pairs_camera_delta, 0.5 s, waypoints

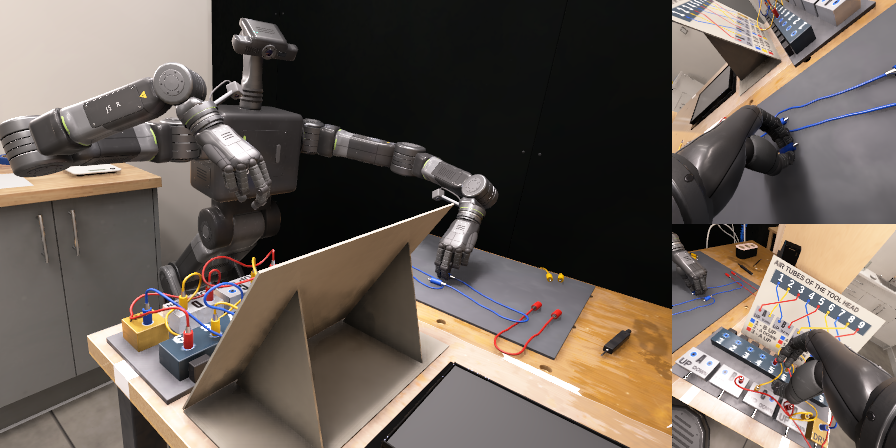R -159 -49 749, 7 86 51, 81 25 -53, 27, tips 15 26 124, 24 68 125, 6 68 125, -10 40 66, -21 39 60. L 274 121 1014, -8 94 32, 59 -21 78, 9, tips 15 -33 124, 23 -57 125, 6 -58 125, -10 -42 56, -22 -42 51. Base. Camera 1292, 8 -95 -32

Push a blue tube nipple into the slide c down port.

R: position x=+0 y=+0 z=+0 grip=-1 thumb thumb_x=+0 thumb_y=+0 thumb_z=+0 index index_x=+0 index_y=+0 index_z=+0 middle middle_x=+0 middle_y=+0 middle_z=+0 ring ring_x=+0 ring_y=+0 ring_z=+0 little little_x=+0 little_y=+0 little_z=+0 | L: position x=+0 y=+1 z=+0 grip=-9 thumb thumb_x=+1 thumb_y=-9 thumb_z=-2 index index_x=-1 index_y=+5 index_z=-2 middle middle_x=+0 middle_y=+5 middle_z=-2 ring ring_x=+0 ring_y=+0 ring_z=+0 little little_x=+0 little_y=+0 little_z=+0 | base forward=+0 left=+0 turn_left=+0.0
